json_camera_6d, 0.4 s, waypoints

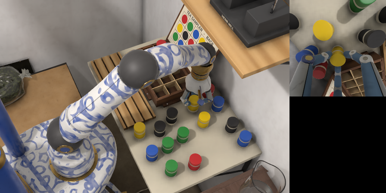R 183 11 1375, -1 57 82, -87 -41 28, 34, tips 0 -25 146, 22 13 146, -22 13 146. Base. Camera 2054, 1 -57 -82
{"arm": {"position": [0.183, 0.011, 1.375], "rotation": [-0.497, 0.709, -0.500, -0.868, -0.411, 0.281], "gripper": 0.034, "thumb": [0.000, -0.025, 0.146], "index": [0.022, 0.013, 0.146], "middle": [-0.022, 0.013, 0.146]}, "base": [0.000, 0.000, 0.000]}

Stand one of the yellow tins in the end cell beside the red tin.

{"arm": {"position": [0.165, -0.042, 1.350], "rotation": [-0.547, 0.683, -0.484, -0.837, -0.450, 0.310], "gripper": 0.019, "thumb": [0.000, -0.010, 0.139], "index": [0.004, 0.002, 0.137], "middle": [-0.002, 0.001, 0.136]}, "base": [0.000, 0.000, 0.000]}
